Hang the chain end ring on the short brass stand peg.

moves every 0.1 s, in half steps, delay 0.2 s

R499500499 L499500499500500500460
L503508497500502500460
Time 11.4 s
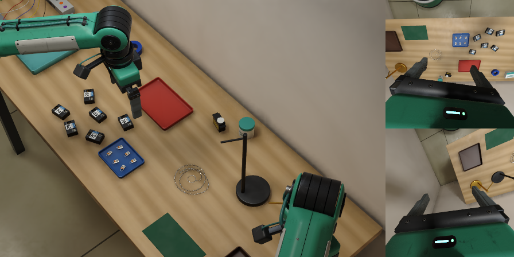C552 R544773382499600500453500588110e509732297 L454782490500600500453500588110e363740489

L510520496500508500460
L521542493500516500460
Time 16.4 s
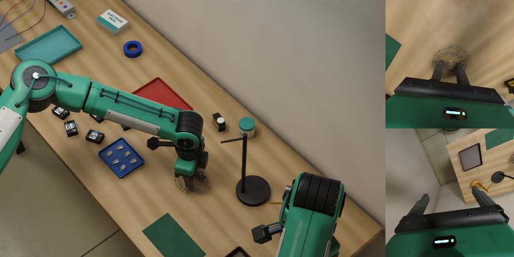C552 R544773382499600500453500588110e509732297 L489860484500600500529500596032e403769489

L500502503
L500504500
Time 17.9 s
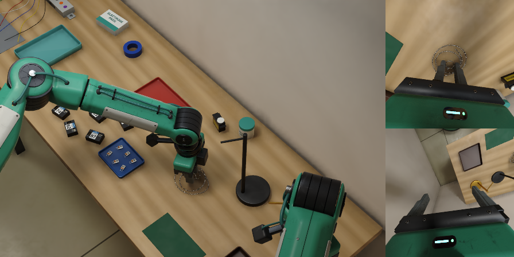C552 R544773382499600500453500588110e509732297 L489855484503600503532496595023e400766490

L512470478519516473500e477472503
L513470476519516473500e480480503
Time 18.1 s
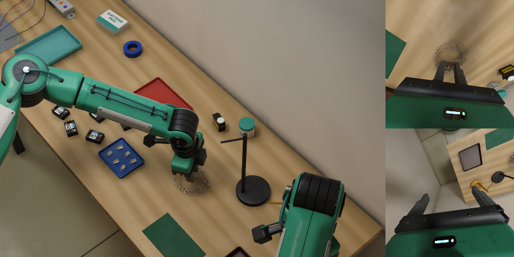C552 R544773382499600500453500588110e509732297 L490851482512599508536488593023e397763490

L516472473519518473500e479498507
L517472472519518473500e479512510
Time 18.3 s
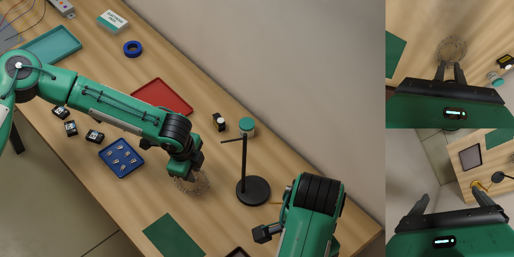C552 R544773382499600500453500588110e509732297 L492848480522597514540478589023e395760490

L517474472520516472500e484510507
L520474472520516472500
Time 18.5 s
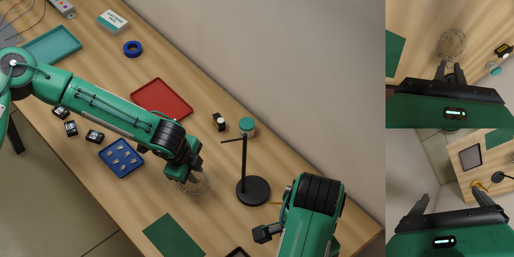C552 R544773382499600500453500588110e509732297 L494844476535592520544466583023e392761492

L523472469519518473500
L526474469519516473500
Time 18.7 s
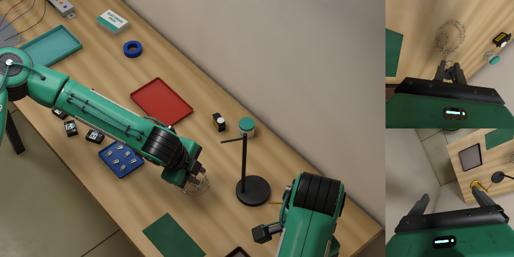C552 R544773382499600500453500588110e509732297 L495842474543587523544457579023e391762492

L527476468520516472500
L529476466520518472500
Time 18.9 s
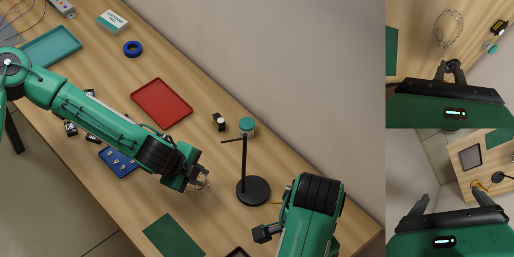C552 R544773382499600500453500588110e509732297 L498839471552581526545448573023e390762492

L530474465520518475500
L532476464520516475500
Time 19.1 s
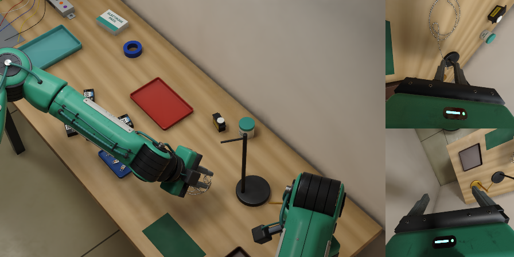C552 R544773382499600500453500588110e509732297 L501837468562573528543438566023e391764492

L534476464520516472500
L536480462520518472500e521522496
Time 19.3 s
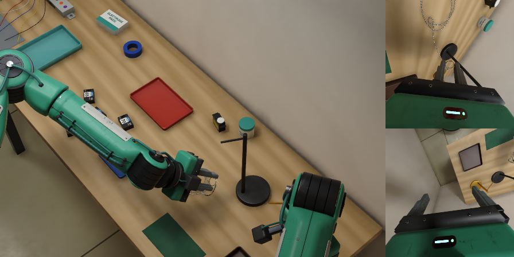C552 R544773382499600500453500588110e509732297 L506833463572563529540428557023e392765492

L537480461519518473500e527520493
L539478459519518473500
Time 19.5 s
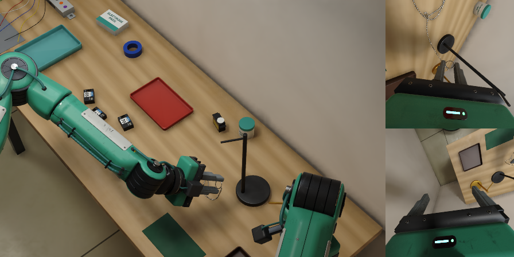C552 R544773382499600500453500588110e509732297 L510831459579554529536420549023e394768492

L540478461520516472500
L542482460520516472500
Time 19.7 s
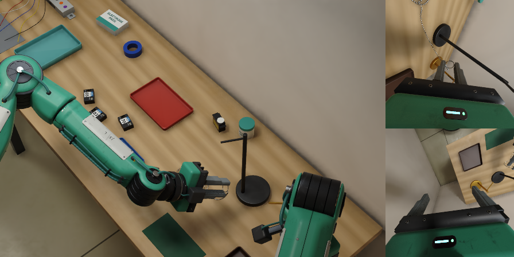C552 R544773382499600500453500588110e509732297 L513829456584546527533416543023e397770491

L543482458519518473500
L543482458519516473500e533532488
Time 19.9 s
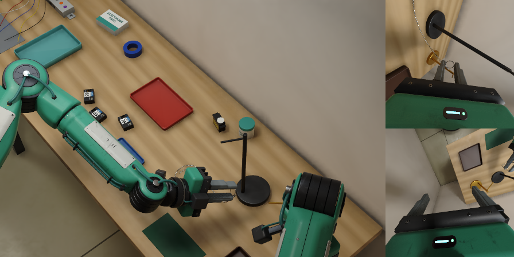C552 R544773382499600500453500588110e509732297 L518826451591533525525409532023e400774490

L539484462517514475500e536524485
L529488469513512482500e526520489
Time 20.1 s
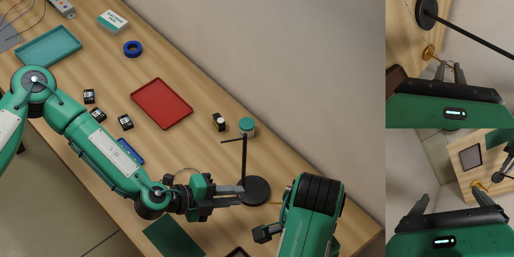C552 R544773382499600500453500588110e509733297 L523825447595523521518405525023e404778489

L517492480507508487500e516516493
L507500490
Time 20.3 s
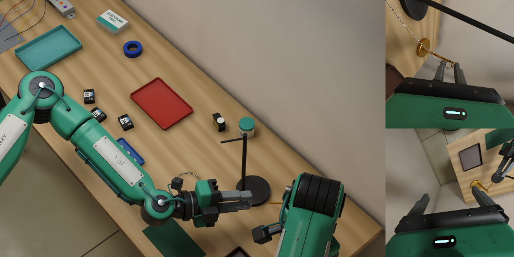C552 R544773382499600500453500588110e509732297 L526823444597516518513403520023e407779488

L501500496501502499500
L499498499
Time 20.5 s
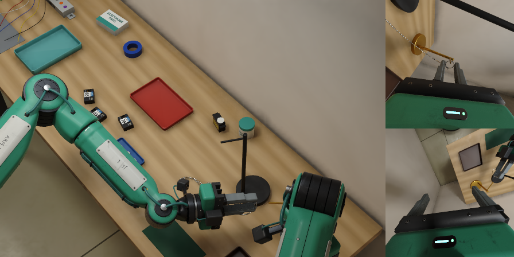C552 R544773382499600500453500588110e509732297 L528823443598513516510402518023e408781487

hold
hold
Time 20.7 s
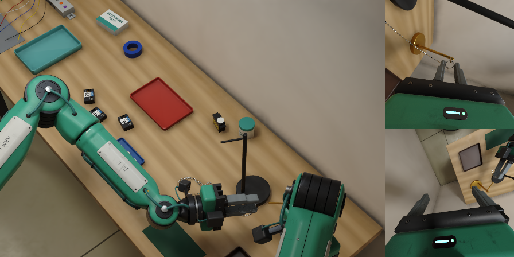C552 R544773382499600500453500588110e509732297 L528823442598512516510402517023e408781488

hold
hold
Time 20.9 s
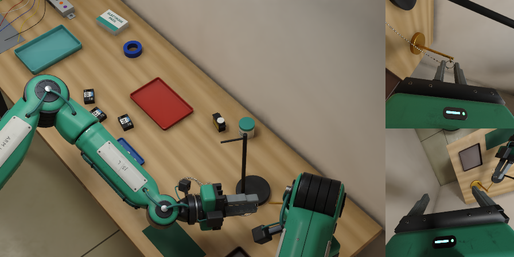C552 R544773382499600500453500588110e509732297 L528823442598512515510402517023e408781488

hold
hold
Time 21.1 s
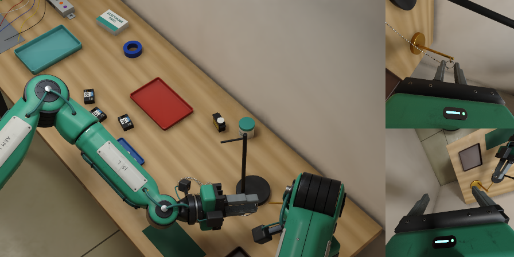C552 R544773382499600500453500588110e509732297 L528823442598513516510402517023e408781488

hold
L504500499
L513498499
L524498496
L531500498
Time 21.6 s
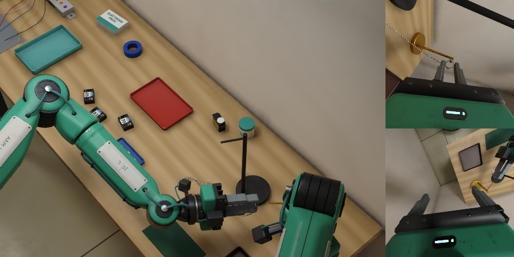C552 R544773382499600500453500588110e509732297 L529823442598512515510402517023e408781487

L535502496
L535502499
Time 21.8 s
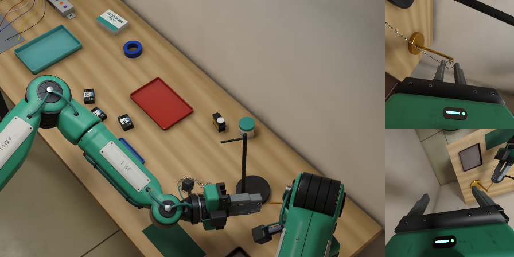C552 R544773382499600500453500588110e509732297 L532822442598512516510402517023e411781486

L534502498
L533504499e527500485
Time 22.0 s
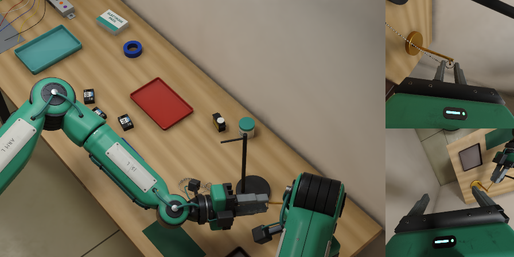C552 R544773382499600500453500588110e509732297 L537823442598513515510402517023e414782484

L528506498e526498486
L524508499
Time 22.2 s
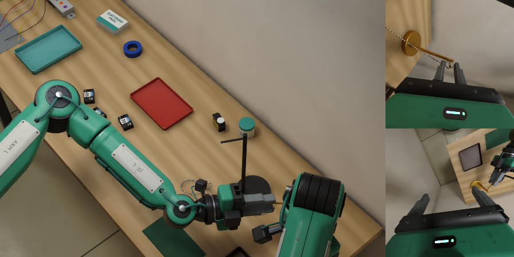C552 R544773382499600500453500588110e509732297 L540823442598512516510402517023e416782483

L516506499
L507506499
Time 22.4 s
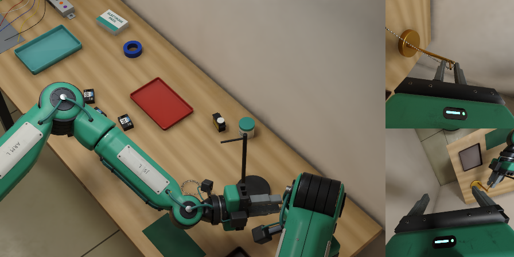C552 R544773382499600500453500588110e509732297 L543824442598513516510402517023e418782481

hold
hold
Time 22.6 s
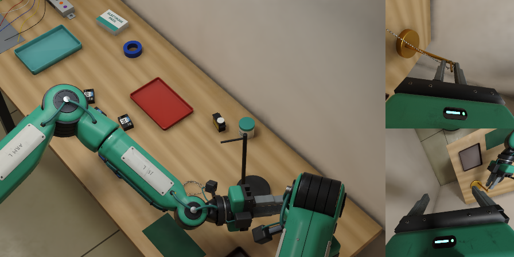C552 R544773382499600500453500588110e509732297 L545824442598512516510402517023e419782481

hold
L499502499500500500527
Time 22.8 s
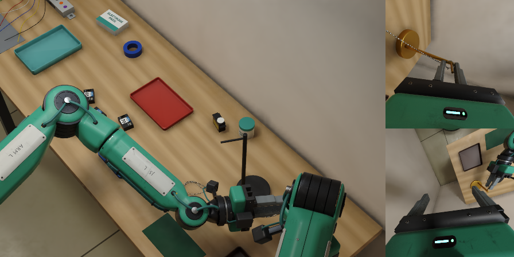C552 R544773382499600500453500588110e509732297 L545824442598512516510402517023e419783481

hold
hold
hold
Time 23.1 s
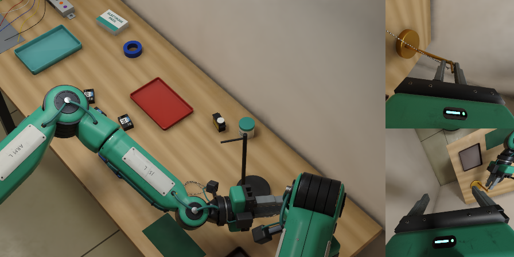C552 R544773382499600500453500588110e509732297 L545825442598513516510402517035e419783481

L493500498
L483498500
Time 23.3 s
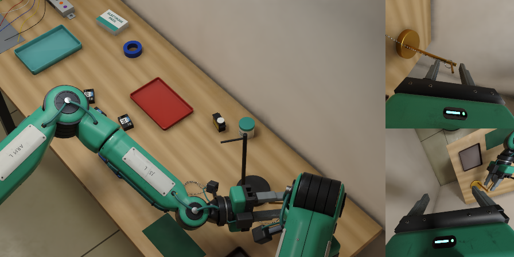C552 R544773382499600500453500588110e509732297 L545825442598513516510402517050e419783481

L469496500
L453496501
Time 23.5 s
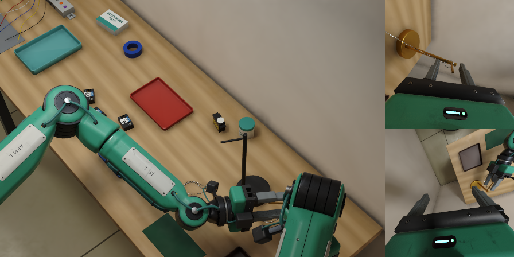C552 R544773382499600500453500588110e509732297 L544825442598513515510402517050e418783482

L438492499e462490524
L425488500e450488529
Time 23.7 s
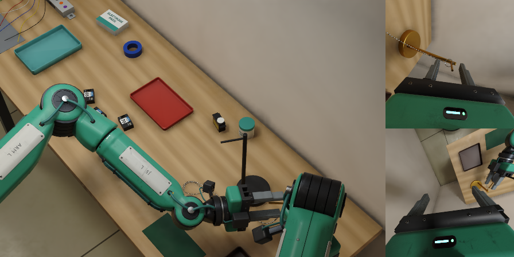C552 R544773382499600500453500588110e509732297 L540824442598513516510402517050e415782484

L419482500e445486526
L419480500e440486528
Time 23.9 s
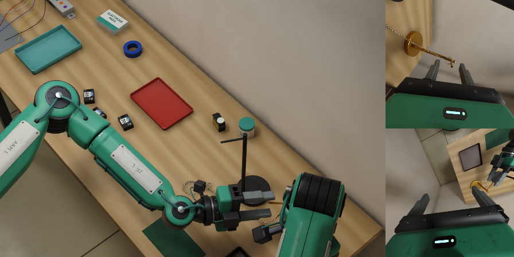C552 R544773382499600500453500588110e509732297 L531823442598513516510402517050e410781487

L434480501e449488522
L452486499e466488514
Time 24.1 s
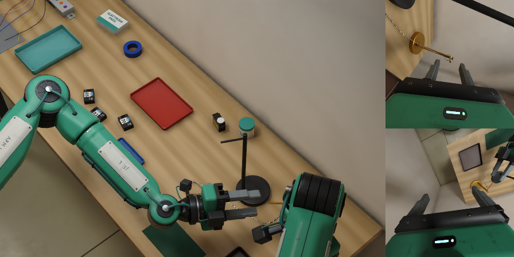C552 R544773382499600500453500588110e509732297 L525821442598512516510402517050e403779489

Re500498503 L475490500
L489498500
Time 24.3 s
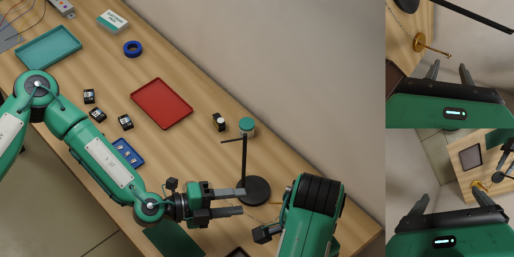C552 R544773382499600500453500588110e509732297 L518819442598513516510402518050e399778491

L497502500
hold
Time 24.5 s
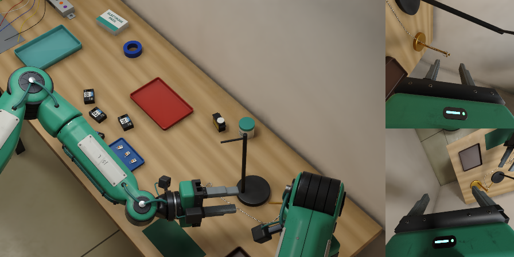C552 R544774381499600500453500588110e509733297 L516819442598513516510402518050e398779492

hold
hold
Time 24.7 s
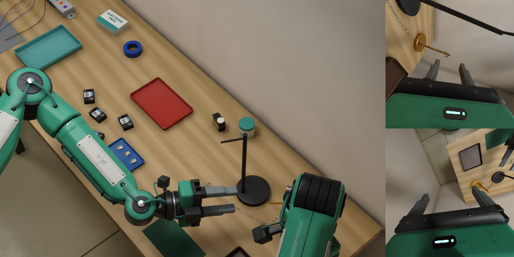C552 R544773382499600500453500588110e509732297 L516818443598513516510402518050e398778492

hold
hold
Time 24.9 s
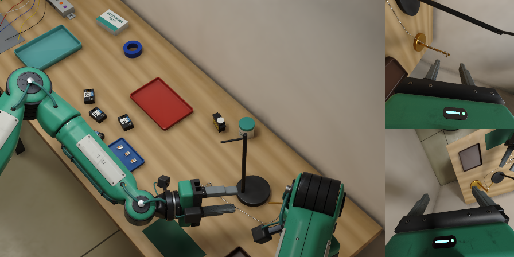C552 R544773382499600500453500588110e509732297 L516818442598513516510402518050e398779492

hold
hold
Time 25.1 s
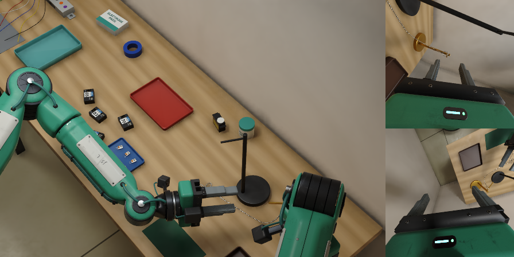C552 R544773382499600500453500588110e509732297 L516818443598513516510402518050e398779492

hold
hold
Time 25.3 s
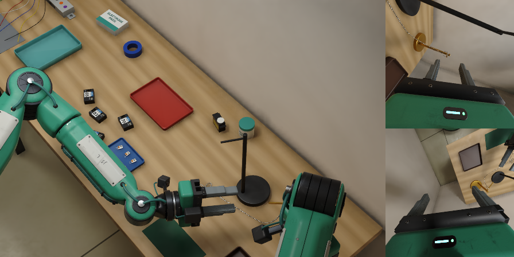C552 R544773382499600500453500588110e509732297 L516818443598513516510402518050e398779492

hold
hold
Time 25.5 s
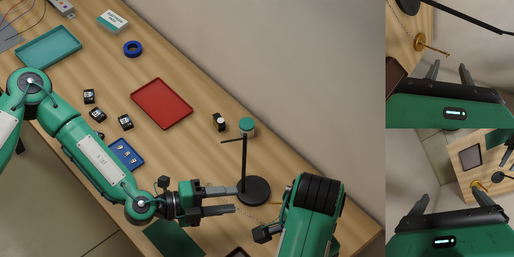C552 R544773382499600500453500588110e509732297 L516818443598513516510402518050e398779492

done
